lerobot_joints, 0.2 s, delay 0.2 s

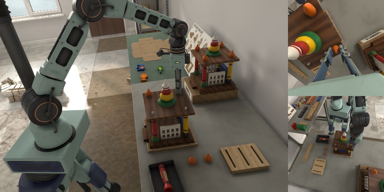R joints -44 37 -15 82 10 61 32, 501 320 209, 1 1 -100, 9 100 1, 27. Torso joints 405. Base. Camera 471 -564 765, -13 82 -55, 99 9 -10
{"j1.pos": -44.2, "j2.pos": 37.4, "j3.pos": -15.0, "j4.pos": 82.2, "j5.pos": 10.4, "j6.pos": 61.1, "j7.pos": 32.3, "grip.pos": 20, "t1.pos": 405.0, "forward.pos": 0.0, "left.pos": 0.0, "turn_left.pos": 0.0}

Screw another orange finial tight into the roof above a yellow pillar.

{"j1.pos": -52.7, "j2.pos": 39.2, "j3.pos": -28.3, "j4.pos": 82.4, "j5.pos": 19.8, "j6.pos": 63.1, "j7.pos": 81.1, "grip.pos": 15, "t1.pos": 404.5, "forward.pos": 0.0, "left.pos": 0.0, "turn_left.pos": 0.0}
